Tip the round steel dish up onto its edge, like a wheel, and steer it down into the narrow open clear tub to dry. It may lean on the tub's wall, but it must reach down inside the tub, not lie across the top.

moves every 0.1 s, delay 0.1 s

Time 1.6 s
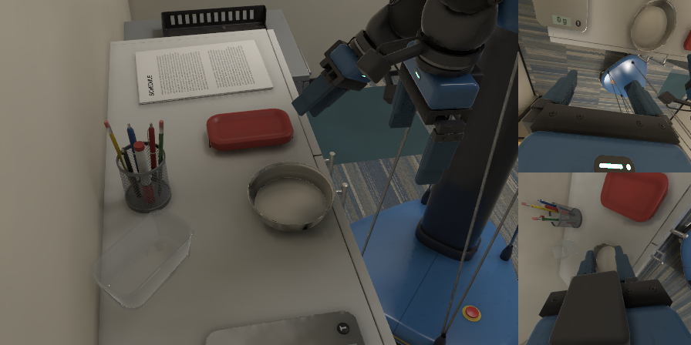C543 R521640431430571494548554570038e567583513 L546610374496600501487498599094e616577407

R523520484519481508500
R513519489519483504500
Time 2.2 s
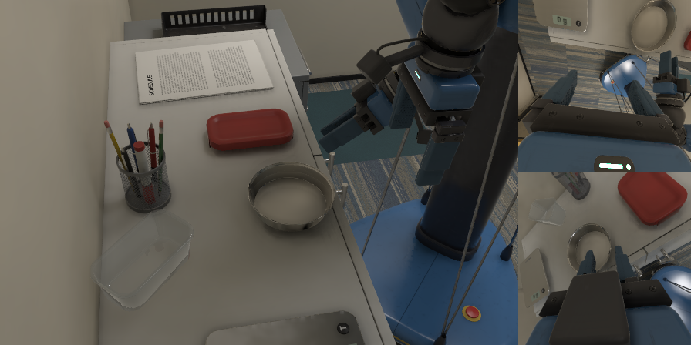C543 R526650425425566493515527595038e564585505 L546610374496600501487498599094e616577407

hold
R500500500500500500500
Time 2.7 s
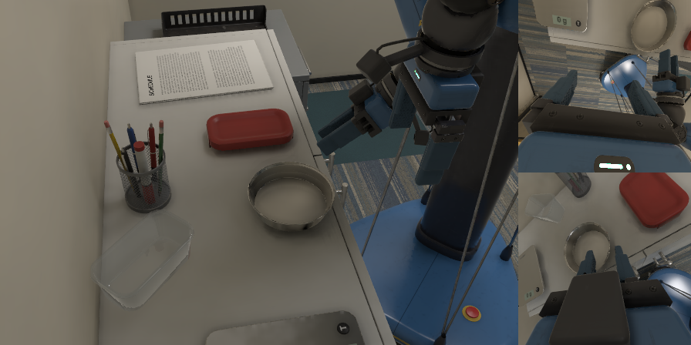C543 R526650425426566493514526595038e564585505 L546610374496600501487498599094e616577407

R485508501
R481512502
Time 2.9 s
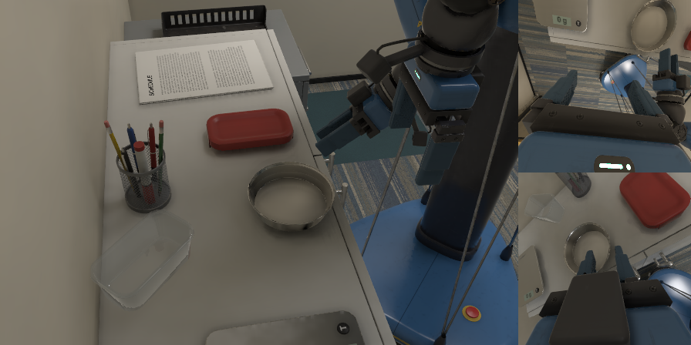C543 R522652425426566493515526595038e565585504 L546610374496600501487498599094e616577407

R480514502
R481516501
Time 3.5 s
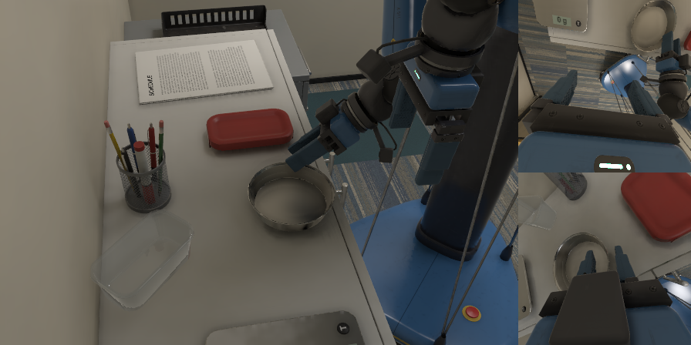C543 R512663426426566493515526595038e567586499 L546610374496600501487498599094e616577407

R497508499
R499504500
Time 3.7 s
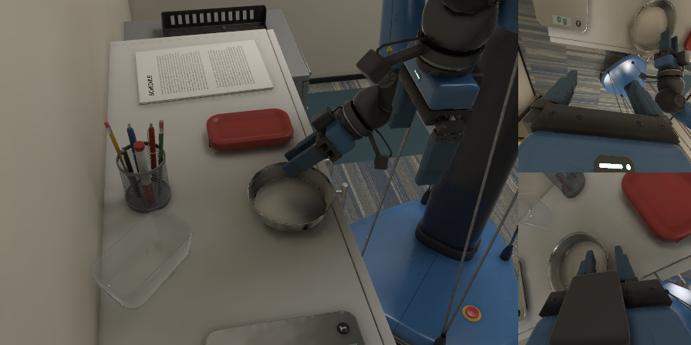C543 R511665425426566493515526595036e567586497 L546610374496600501487498599094e616577407

hold
hold
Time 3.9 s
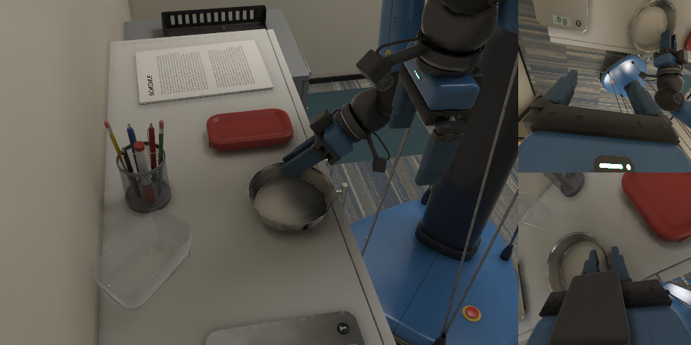C543 R511666425426566493515526595026e567586497 L546610374496600501487498599094e616577407

R501499501500500500474
hold
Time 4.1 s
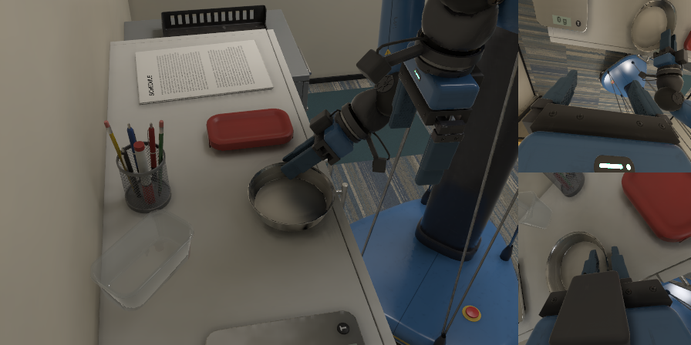C543 R511666425426566493515526595012e567586497 L546610374496600501487498599094e616577407

R500500500
hold
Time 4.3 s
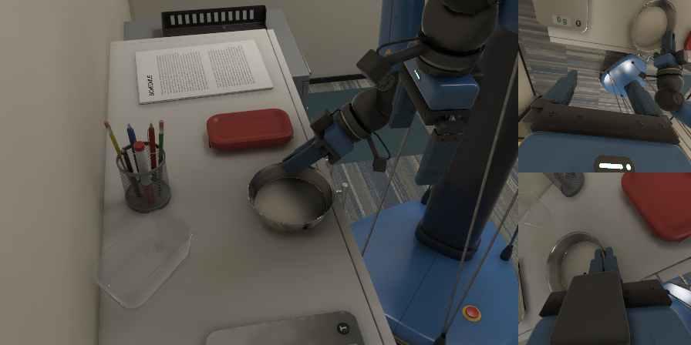C543 R511666425425566493515526595008e567586497 L546610374496600501487498599094e616577407

hold
hold
R498490499501499500500
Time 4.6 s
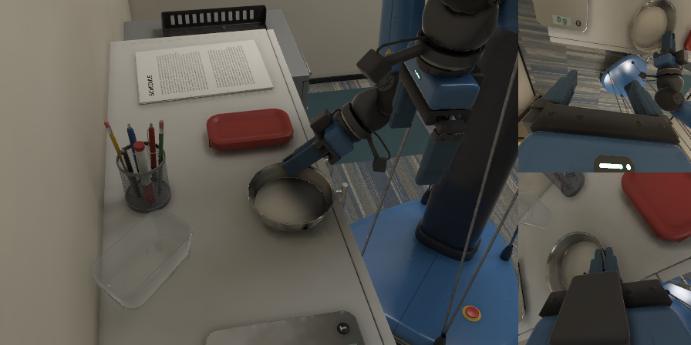C543 R511666425425566493515526595008e567586497 L546610374496600501487498599094e616577407

R495479498502498500500
R489471497507493502500
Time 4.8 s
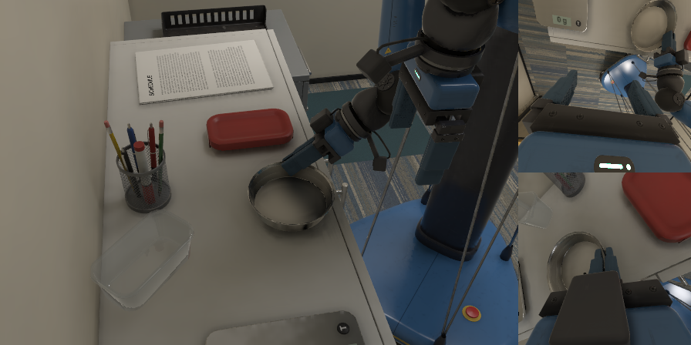C543 R510663425426567493513524596008e568586499 L546610374496600501487498599094e616577407

R482464493511488504500
R476463489515485504500
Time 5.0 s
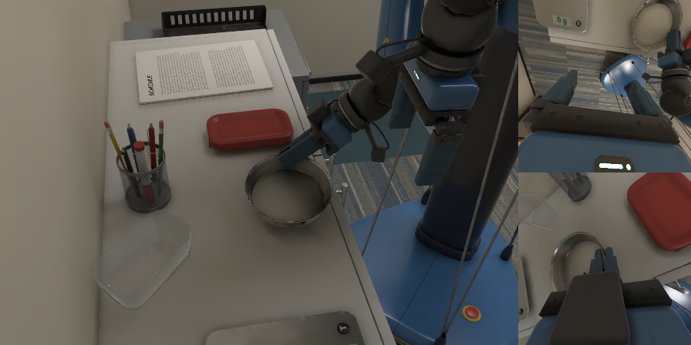C543 R507656424425566493506518598008e569586500 L546610374496600501487498599094e616577407

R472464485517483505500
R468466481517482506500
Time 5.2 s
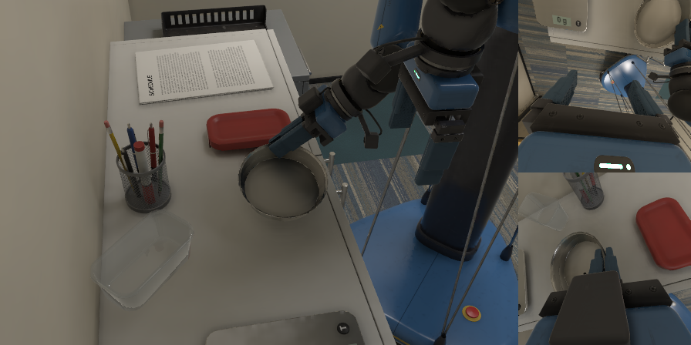C543 R501648422425565492494505600008e569586498 L546610374496600501487498599094e616577407

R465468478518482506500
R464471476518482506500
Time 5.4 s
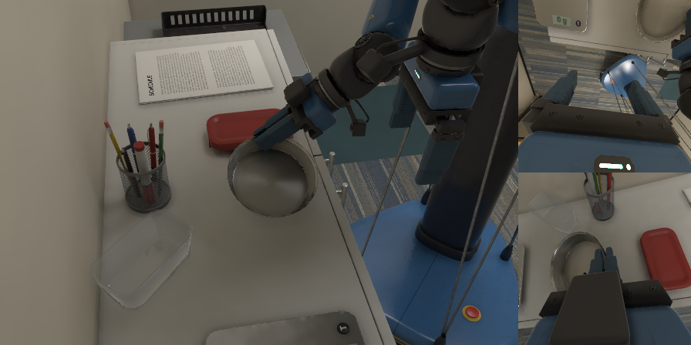C543 R494641417423563490480491598008e568587494 L546610374496600501487498599094e616577407

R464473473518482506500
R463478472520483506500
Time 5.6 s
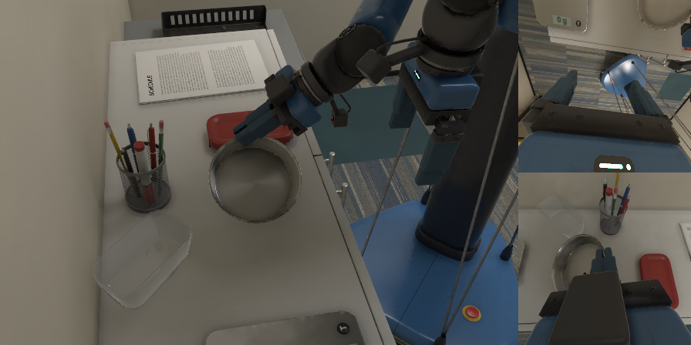C543 R486635411422561488467477592000e566587488 L546610374496600501487498599094e616577407

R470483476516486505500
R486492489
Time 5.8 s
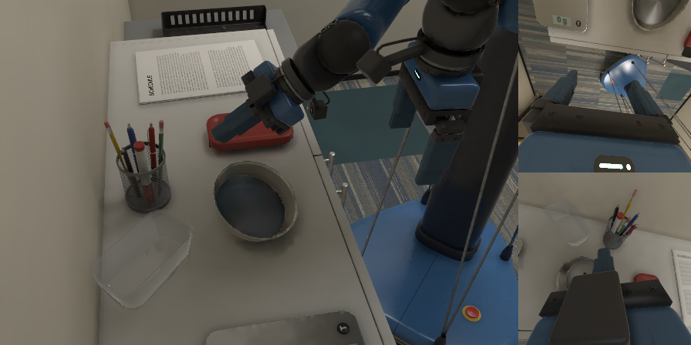C543 R476629404421560487456460581000e562587481 L546610374496600501487498599094e616577407

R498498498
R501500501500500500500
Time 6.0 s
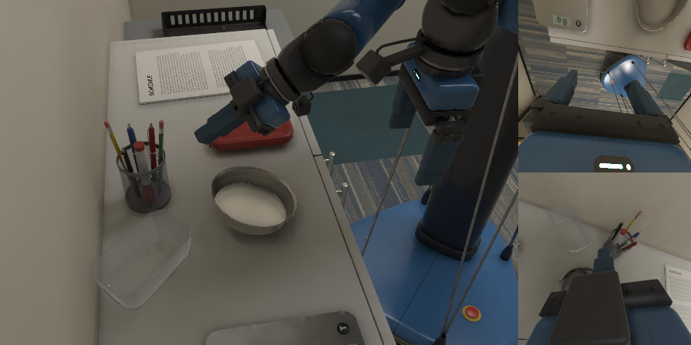C543 R476629404421560487456459580000e562587481 L546610374496600501487498599094e616577407

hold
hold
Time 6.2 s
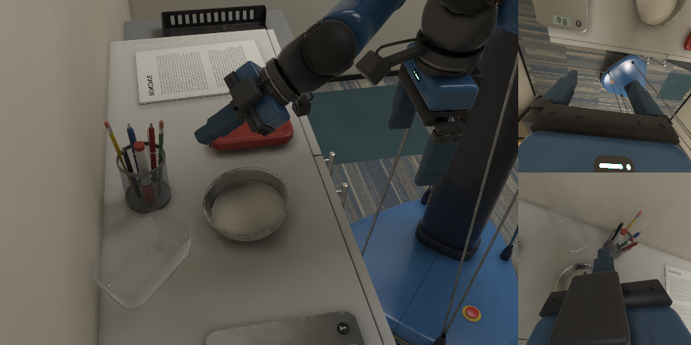C543 R476629404421560486455459580000e562587481 L546610374496600501487498599094e616577407

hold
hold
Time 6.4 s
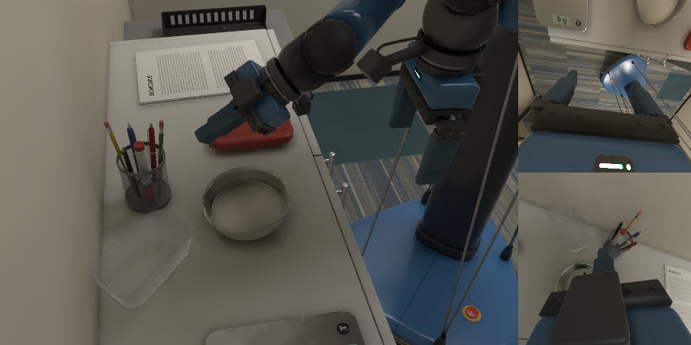C543 R476629404421560486456459580000e562587481 L546610374496600501487498599094e616577407

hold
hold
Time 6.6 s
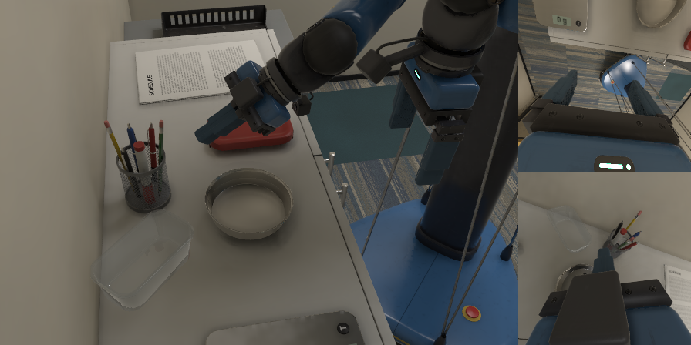C543 R476629404421560486456459580000e562587481 L546610374496600501487498599094e616577407

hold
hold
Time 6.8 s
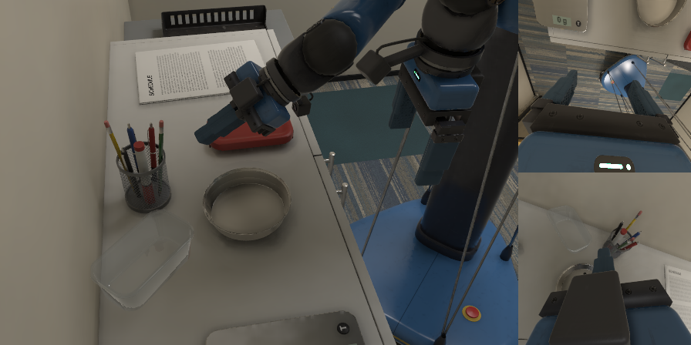C543 R476629404421560486456459580000e562587481 L546610374496600501487498599094e616577407

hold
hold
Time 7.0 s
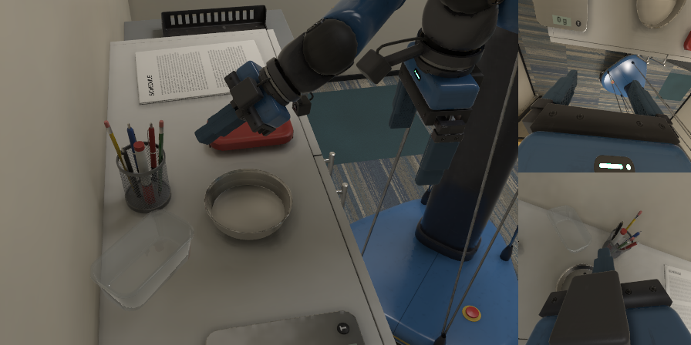C543 R476629404421560486456459580000e562587481 L546610374496600501487498599094e616577407

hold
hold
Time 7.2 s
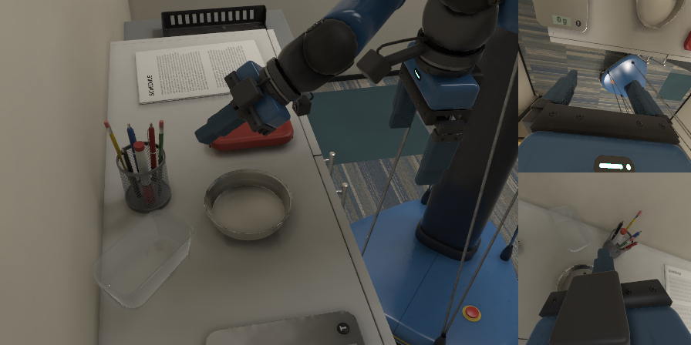C543 R476629404421560486456459580000e562587481 L546610374496600501487498599094e616577407

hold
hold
